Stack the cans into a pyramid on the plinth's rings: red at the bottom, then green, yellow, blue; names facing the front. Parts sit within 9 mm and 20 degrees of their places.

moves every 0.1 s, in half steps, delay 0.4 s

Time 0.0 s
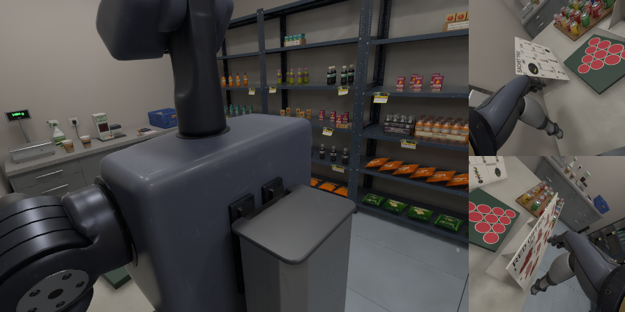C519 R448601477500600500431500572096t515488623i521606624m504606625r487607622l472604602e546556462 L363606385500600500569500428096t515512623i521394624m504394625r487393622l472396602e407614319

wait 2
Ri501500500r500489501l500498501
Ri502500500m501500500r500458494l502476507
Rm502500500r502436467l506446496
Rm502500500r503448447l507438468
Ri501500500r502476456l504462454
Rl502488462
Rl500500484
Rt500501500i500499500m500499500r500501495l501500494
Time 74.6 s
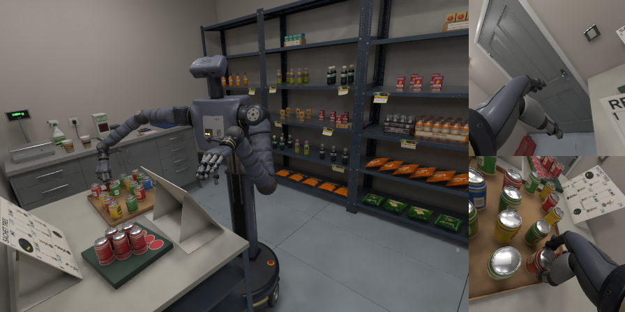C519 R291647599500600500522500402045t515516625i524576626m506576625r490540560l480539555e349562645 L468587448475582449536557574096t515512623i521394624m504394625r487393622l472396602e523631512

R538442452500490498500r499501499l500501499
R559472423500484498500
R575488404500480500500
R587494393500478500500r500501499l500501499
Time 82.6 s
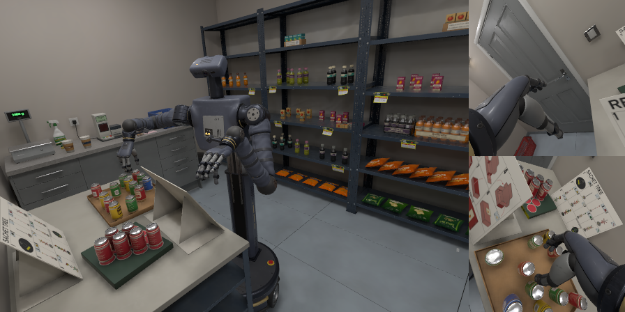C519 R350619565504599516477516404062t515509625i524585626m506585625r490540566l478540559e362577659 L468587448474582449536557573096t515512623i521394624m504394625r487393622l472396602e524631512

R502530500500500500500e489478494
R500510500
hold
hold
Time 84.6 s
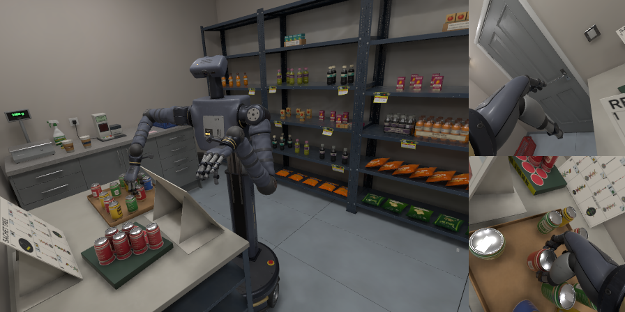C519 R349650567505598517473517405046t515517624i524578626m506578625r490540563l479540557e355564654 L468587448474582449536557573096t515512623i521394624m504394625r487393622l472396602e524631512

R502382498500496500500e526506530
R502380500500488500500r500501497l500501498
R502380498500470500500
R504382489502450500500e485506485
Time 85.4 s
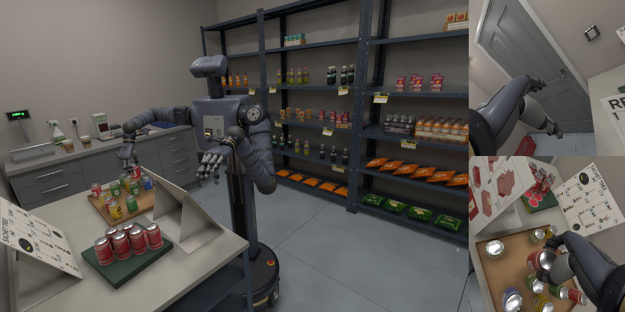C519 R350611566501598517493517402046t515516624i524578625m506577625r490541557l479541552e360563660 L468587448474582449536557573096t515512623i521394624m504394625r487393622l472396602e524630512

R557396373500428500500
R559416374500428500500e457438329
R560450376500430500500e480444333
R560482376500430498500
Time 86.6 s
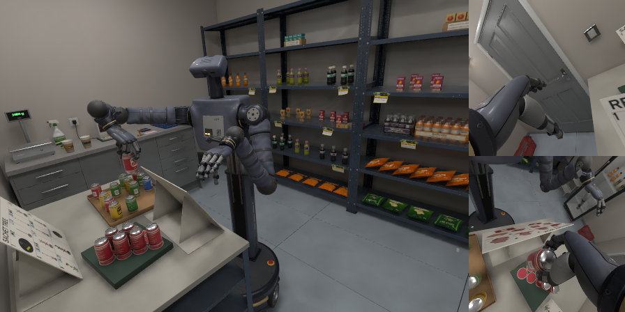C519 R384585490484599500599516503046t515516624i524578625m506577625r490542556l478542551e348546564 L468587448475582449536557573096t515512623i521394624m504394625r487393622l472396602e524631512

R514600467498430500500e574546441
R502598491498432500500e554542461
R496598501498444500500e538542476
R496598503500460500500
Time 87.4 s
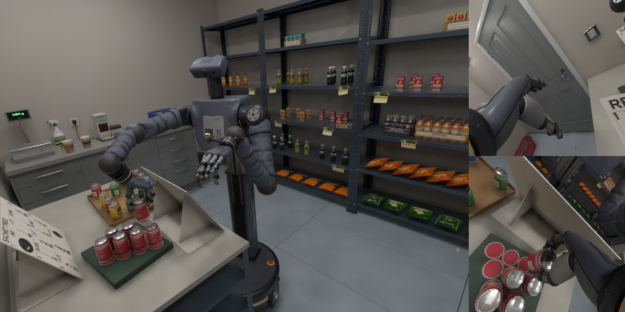C519 R392626471491599488561515578046t515516624i524578625m506577625r490542556l478542551e379565531 L468587448474582449536557573096t515512623i521394624m504394625r487393622l472396602e524630512

hold
hold
R500498500
hold
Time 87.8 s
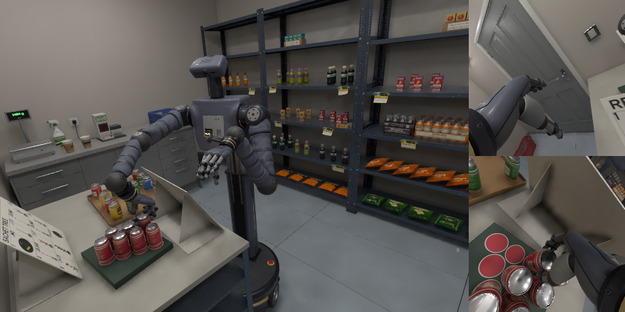C519 R392639471491599488558515580046t515516624i524578625m506577625r490542556l478542551e382572531 L468587448474582449536557574096t515512623i521394624m504394625r487393622l472396602e524630512

hold
R500506498
R501514496
R501514496
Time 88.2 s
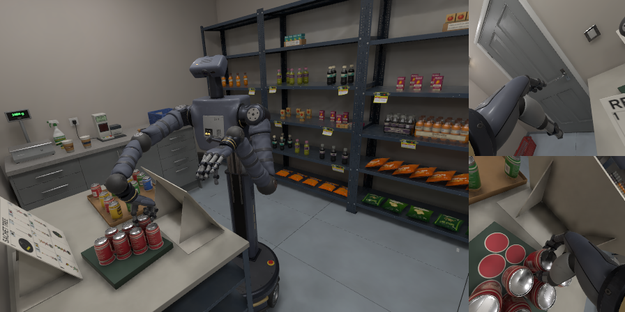C519 R392640471491599488558515580046t515516624i524578625m506577625r490542556l478542551e382573531 L468587448474582449536557573096t515512623i521394624m504394625r487393622l472396602e524630512

R501512496t501520496i498489498m500489497r500501500
R500508498t500507499i499496499m500496499
R502506500t500499500i500501500m500501500r500499500
Rt500498500i501502500m500502500r500499500
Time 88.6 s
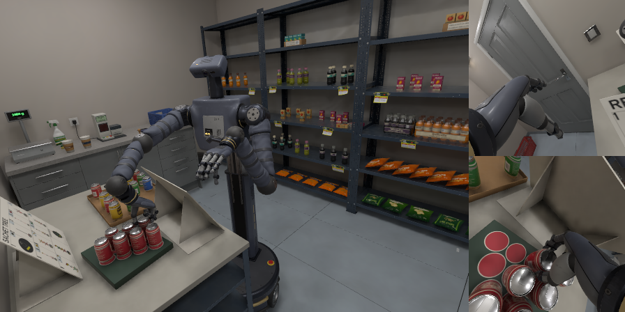C519 R392642470491599488558515580046t515516624i524578625m506577625r490542556l478542551e385574529 L468587448474582449536557573096t515512623i521394624m504394625r487393622l472396602e524630512

Rt500497500i501503500m500503500
Rt500497500i500504500m500505500
Rt500496500i500504500r500499504l500498504
Rt500497500l500499503
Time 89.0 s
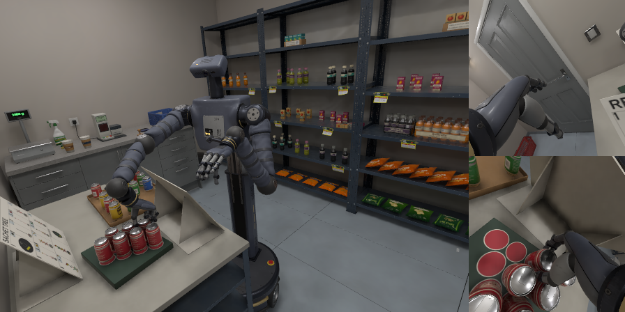C519 R392644470491599487558515580051t515513624i524579625m506579625r490541556l478542551e387575529 L468587448474582449536557573096t515512623i521394624m504394625r487393622l472396602e524630512

R500488500i500501500r500499507l501498506
R500470500t500499500
R498450502r500499503l500500503
R497438505t500499500i500501500m500502500r500500502l500500502e469462510
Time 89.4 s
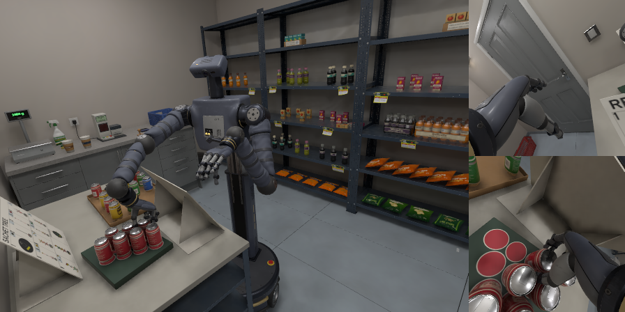C519 R392644470491599488558515580058t515510624i524583625m506583625r490540559l478540553e387575529 L468587448474582449536557573096t515512623i521394624m504394625r487393622l472396602e524630512

R479452518500510500500t500499500i500502500r500500502l500500502e449468522
R457482541502522500500e426488541
R429504565504536497500t500499500e402504572
R408510583503546495500e390506593
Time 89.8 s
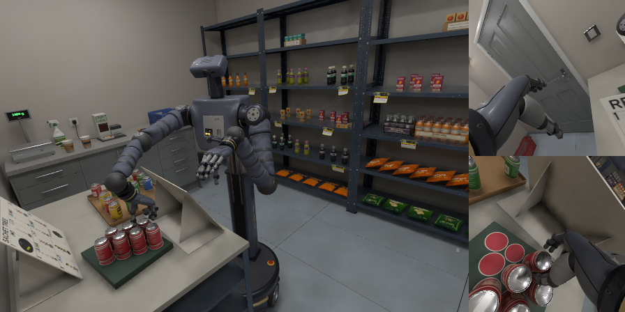C519 R392633471491599487559516579059t515509624i524584625m506584625r490540564l478539558e382570530 L468587448474582449536557573096t515512623i521394624m504394625r487393622l472396602e524630512

R398510595503550493500r500500501e393506608
R399510597505552493500e409504617
R401510597503552493500e423504619
R400512595503552493500e438504614
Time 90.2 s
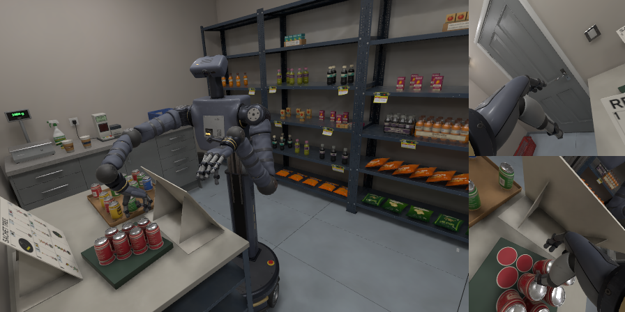C519 R375633485489599492579513560061t515509624i524585625m506585625r490540566l478539559e362568544 L468587448474582449536557573096t515512623i521394624m504394625r487393622l472396602e524630512

R398510595503552493500e451502615
R396510595503552493500e462498609
R397512597501550494500
R397512597499550494500
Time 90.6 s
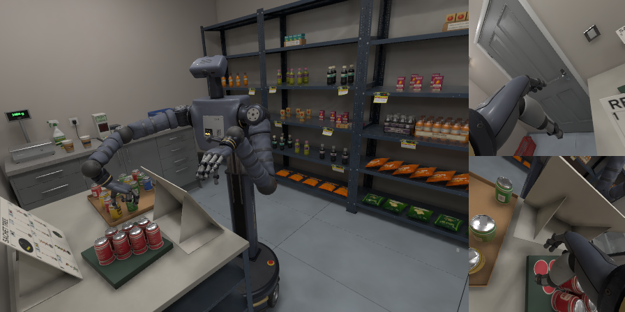C519 R356635504492600497595508530062t515508624i524585625m506585625r490540566l478539559e345569570 L468587448474582449536557573096t515512623i521394624m504394625r487393622l472396602e524630512

R404510592499548494500
R412508584499546494500
R434506562499534496500
R462504534500520498500
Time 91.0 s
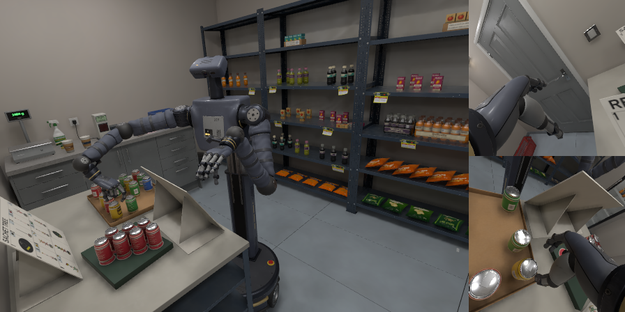C519 R334638525497600500600503491062t515508624i524585625m506585625r490540566l478539559e338570593 L468587448474582449536557573096t515512623i521394624m504394625r487393622l472396602e523631512

R484502513
hold
hold
hold
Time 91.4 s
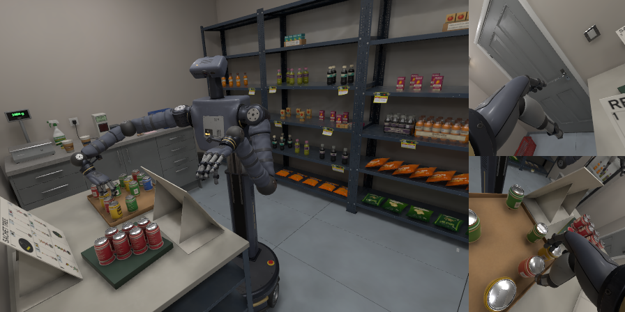C519 R319639539500600499594499465062t515508624i524585625m506585625r490540566l478539559e338570605 L468587448474582449536557573096t515512623i521394624m504394625r487393622l472396602e523631512

R500522500e500500490
R500540500t500501500i499499500m500499500
R502542498
R502534498t500504500i500495500m500496500
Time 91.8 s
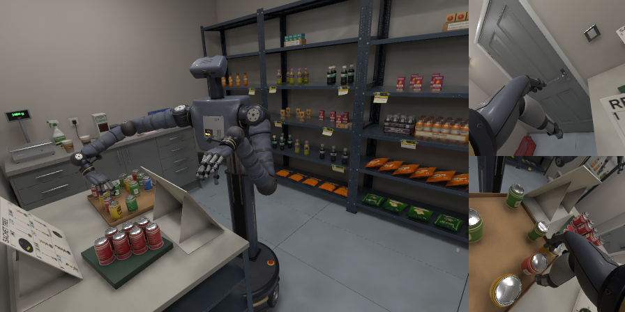C519 R319639539500600500594500466062t515508624i524585625m506585625r490540566l478539559e338570605 L468587448474582449536557573096t515512623i521394624m504394625r487393622l472396602e523631512

R500520500t500512500i500488500m500488500
R500508502i500488500m500488500
Rt500511500i500489500m500489500
Rt500504499i500499499m500499499r500500499
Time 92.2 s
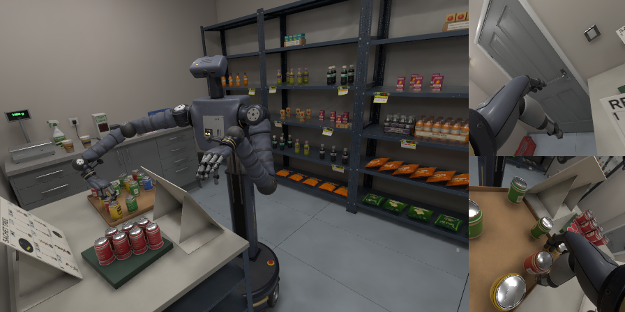C519 R319648539500600500594500466057t515511624i524582625m506582625r490540566l478539559e338572602 L468587448474582449536557573096t515512623i521394624m504394625r487393622l472396602e524630512

R500502500t501516498i499496499m500495498r500500498l501500498
Rt502526494i498491498m500491496r500500497
Rt502527494i499488498m500489496r500500497l501500497
Rt502527494i499486498m500486496r500500497
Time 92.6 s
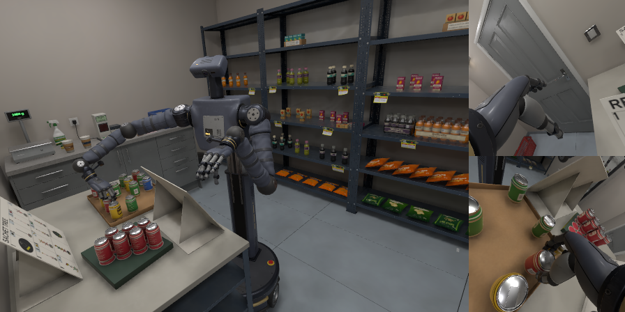C519 R319648539500600500594500466047t515513625i524576626m506576626r490540566l478539559e338573602 L468587448474582449536557573096t515512623i521394624m504394625r487393622l472396602e524630512

R500492500i499485498r500500497l501500498
R500480500r500500497l500500498
R500452500r500500497l500500498
R502416500
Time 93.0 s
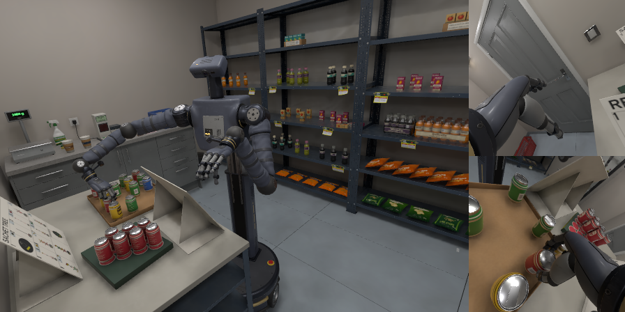C519 R319649539500600500594500466046t515516624i524577625m506577625r490540563l479539556e338573602 L468587448474582449536557573096t515512623i521394624m504394625r487393622l472396602e524630512

R506392497r500501497l500501498
R512384489502496500500
R529398470502488500500e498470490
R554422445500478500500r500501499l500501499e497474466
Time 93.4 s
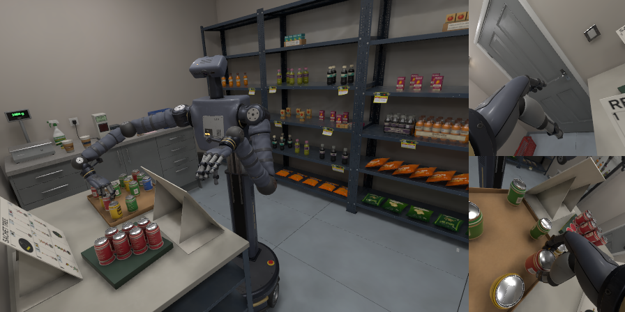C519 R319639539500600500594500466046t515516624i524576626m506576625r490539559l479539554e338569605 L468587448475582449536557573096t515512623i521394624m504394625r487393622l472396602e524630512

R575452424500470500500e498486437
R589484412502464500500e504496416
R594504406500462500500r499501499l500501499
R594510406500462500500
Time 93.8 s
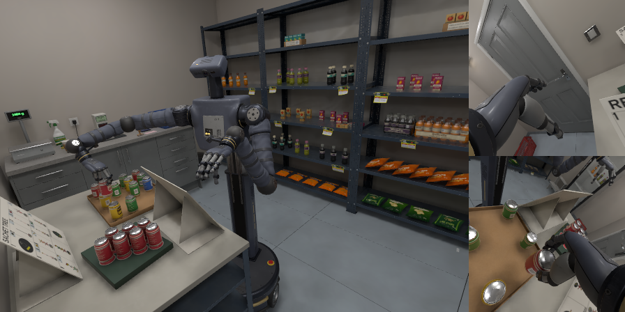C519 R326618533500600500597500474046t515516624i524576626m506576625r490541557l478541552e337563604 L468587448475582449536557573096t515512623i521394624m504394625r487393622l472396602e524630512

R594512408500462498500
R594512408500462498500m500487497r500502499e539510385
R594512406500462500500e551504382 Le498500500
R596512406498462500500e563502382
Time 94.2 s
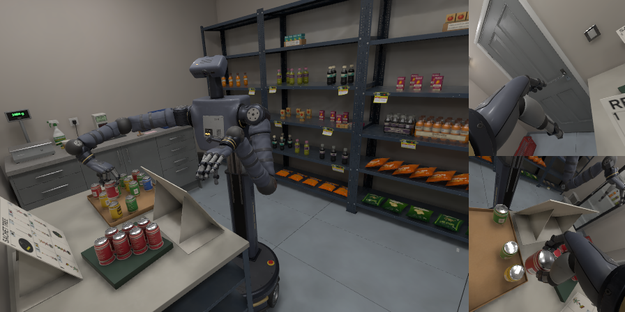C519 R345617513499600500600501502046t515516624i524576626m506576625r490542556l478542551e339563584 L468587448475582449536557573096t515512623i521394624m504394625r487393622l472396602e524630512

R591522411498464500500
R581540421500466500500
R560562444500474500500
R536576467498486500500
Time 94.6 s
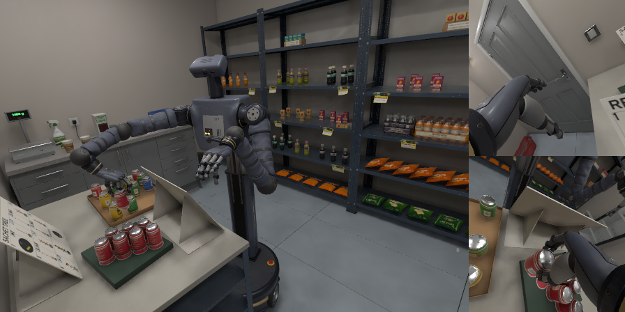C519 R365620493500600500595500530046t515516624i524577626m506576625r490543556l478542551e350565558 L468587448475582449536557574096t515512623i521394624m504394625r487393622l472396602e523631512

R514568487498494500500
R502544498
R500520500
hold
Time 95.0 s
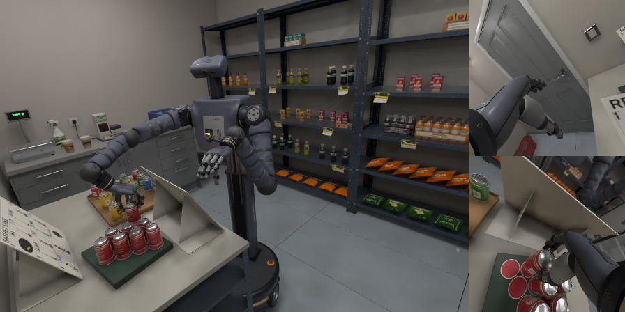C519 R379632480500600501588500548046t515516624i524576626m506577625r490543556l478542551e367572540 L469587448474582449536557574096t515512623i521394624m504394625r487393622l472396602e523631512

hold
hold
Rt503527494i498486497
hold
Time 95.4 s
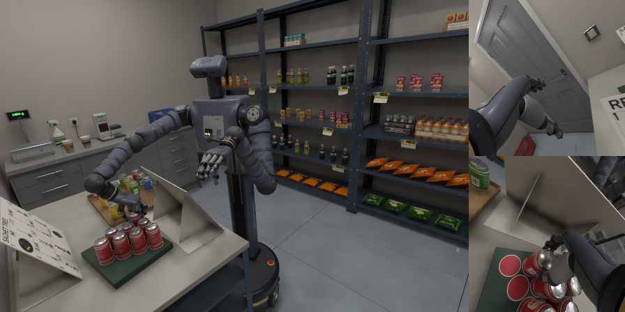C519 R379639479500600500588500548046t515516624i524576626m506576625r490543556l478542551e370575539 L468587448474582449536557573096t515512623i521394624m504394625r487393622l472396602e523631512

hold
R498496502
hold
hold
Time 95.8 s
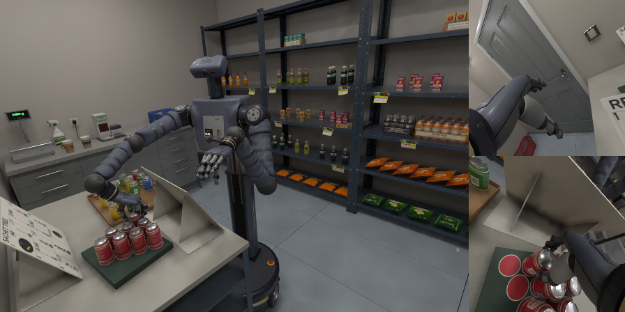C519 R379639479500600500588500548046t516516625i524576625m506576625r490543556l478542551e370575539 L468587448474582449536557573096t515512623i521394624m504394625r487393622l472396602e523631512

hold
R504508497
R505516495
R505516495
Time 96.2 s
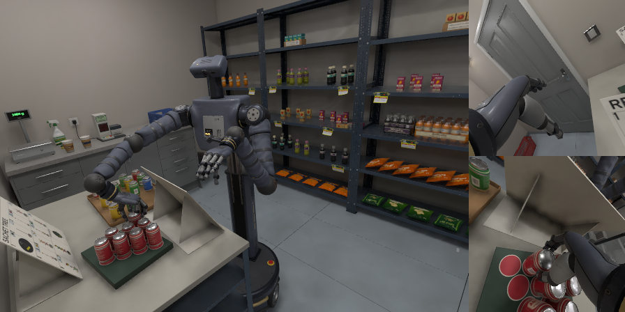C519 R379638480500600500588500548046t516516625i524576625m506576625r490543556l478542551e369575539 L468587448474582449536557573096t515512623i521394624m504394625r487393622l472396602e523631512

R504512497t502521496i499490498m500490497
R502508500t500507499i500496499m500497499
R500504500t500499500i500501500m500501500
R500504500t500498500i500502500m500502500
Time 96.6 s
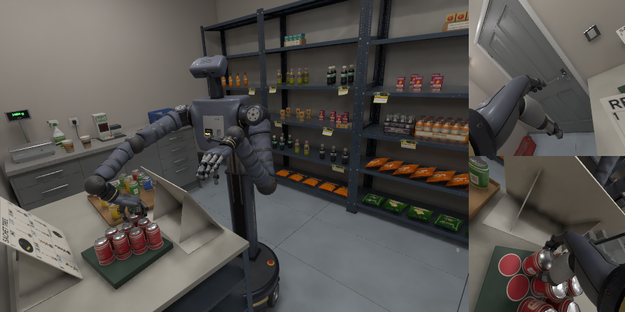C519 R380641479500600500588500548046t516516625i524576625m506576625r490543556l478542551e372576538 L468587448474582449536557573096t515512623i521394624m504394625r487393622l472396602e523631512

Rt500497500i500503500m500503500
Rt500496500i500504500m500504500
Rt499496500i500505500m500505500r500498504l501498503
Rt499498500i499503500l500499503
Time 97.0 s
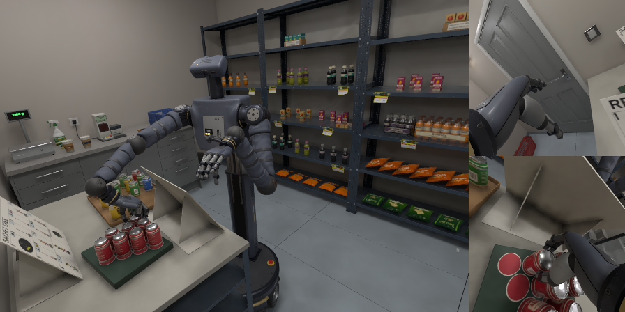C519 R380642479500600500588500548050t516513625i524579625m506578625r490543556l478542551e373577537 L468587448474582449536557573096t515512623i521394624m504394625r487393622l472396602e523631512

R500492500t499498500i499503500m500504500r500498507l500499504
R498478498r500500504l500499502
R498452498i500502500r500500502l501498504e484470501
R498416500r500500502e471450510
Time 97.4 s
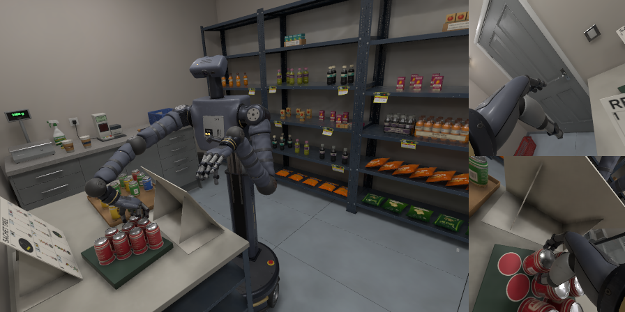C519 R380643479500600500588500548058t515510625i524583625m506583625r490542559l478541553e373577537 L468587448474582449536557573096t515512623i521394624m504394625r487393622l472396602e523631512

R498390500500502502500r500500502l501499503
R500382502500506500500r500500502
R500380502500514500500r500500502l500500502
R500380502500526502500e470442524 Le502500500
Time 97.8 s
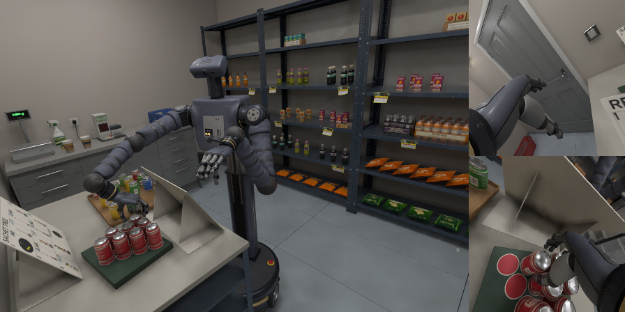C519 R380632478500600500587500548062t515509625i524585625m506585625r490541563l479539557e369571538 L468587448474582449536557573096t515512623i521394624m504394625r487393622l472396602e523631512

R496382513500538502500r500499501e457442541
R485386540498544502500e435446576
R471406573498548502500
R459442606500548502500
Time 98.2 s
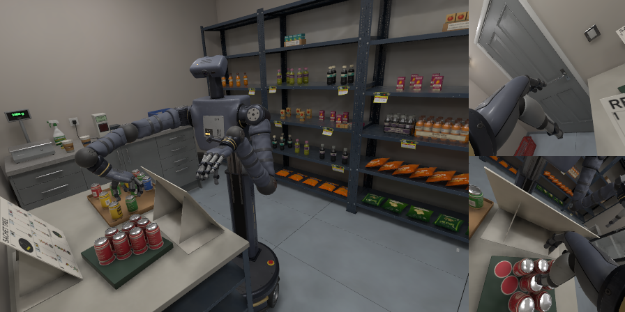C519 R380603479498600500594502535062t515508625i524585625m506585625r490541565l479539560e363559543 L468587448474582449536557573096t515512623i521394624m504394625r487393622l472396602e524631512

R453474623500548502500
R450490630501548504500
R452498630501548504500e459506665
R454500629502548502500e477508667
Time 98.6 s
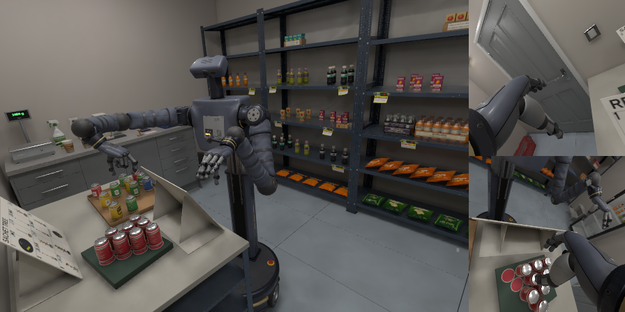C519 R374587493496600500600504505062t515508625i524585625m506585625r490540566l478539560e347551564 L468587448474582449536557573096t515512623i521394624m504394625r487393622l472396602e524631512

R452500630502548502500
R450502630503548504500
R450500630503548504500
R450500630502548502500
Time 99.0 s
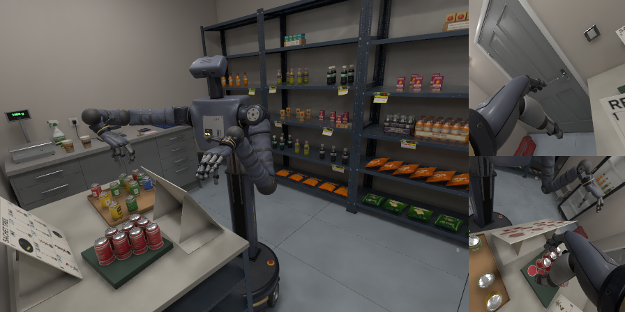C519 R363585520494600501595507469062t515508625i524585625m506585625r490540566l478539560e337552600 L468587448474582449536557573096t515512623i521394624m504394625r487393622l472396602e524630513

R451498628504548501500e554526634
R451500628505548503500e566530618
R449500628505548503500e572534608
R449500628504548501500e575532595
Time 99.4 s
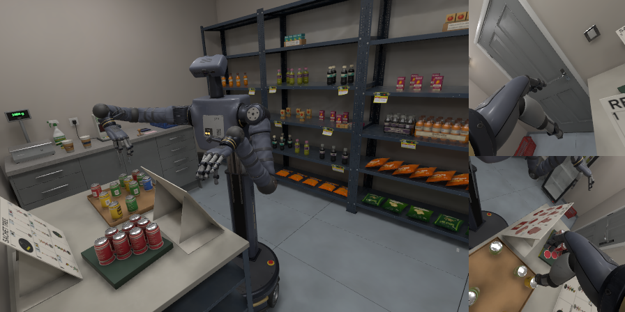C519 R352585549493600505578509437062t515508625i524585625m506585625r490540566l478539560e343556634 L468587448474582449536557573096t515512623i521394624m504394625r487393622l472396602e524630513

R449512628504548501500e579530584
R449534628504548501500
R449558628504546501500
R449582628506546501500
